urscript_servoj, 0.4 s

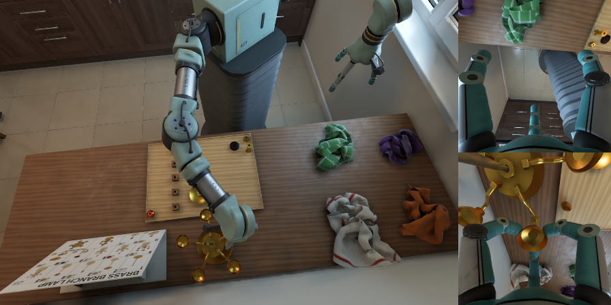R joints 94 48 -111 49 -104 94 38, 583 -508 195, 0 0 -100, -39 92 0, 35, tips 0 -30 132, 21 11 132, -21 11 133. L joints 110 29 -88 100 -113 121 -59, 471 113 396, 0 0 -100, 0 -100 0, 142, tips 0 82 147, 71 -41 147, -71 -41 147. Torso joints 469. Base. Camera 623 -553 1010, -31 25 -92, 66 75 -2
servoj([1.6452, 0.8433, -1.9394, 0.8516, -1.8116, 1.6337, 0.6585]) # right
rq_move(191) # right
set_thumb([0.000, -0.030, 0.132]) # right
set_index([0.021, 0.011, 0.132]) # right
set_middle([-0.021, 0.011, 0.133]) # right
servoj([1.9148, 0.5041, -1.5438, 1.7407, -1.9649, 2.1102, -1.0295]) # left
rq_move(0) # left
set_thumb([0.000, 0.082, 0.147]) # left
set_index([0.071, -0.041, 0.147]) # left
set_middle([-0.071, -0.041, 0.147]) # left
set_torso([0.469])
set_base([0.000, 0.000, 0.0000])

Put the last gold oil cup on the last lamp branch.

servoj([1.6423, 0.8518, -1.9399, 0.8923, -1.8289, 1.6103, 0.7041]) # right
rq_move(217) # right
set_thumb([0.000, -0.028, 0.131]) # right
set_index([0.017, 0.009, 0.131]) # right
set_middle([-0.017, 0.009, 0.131]) # right
set_base([0.000, 0.000, 0.0001])
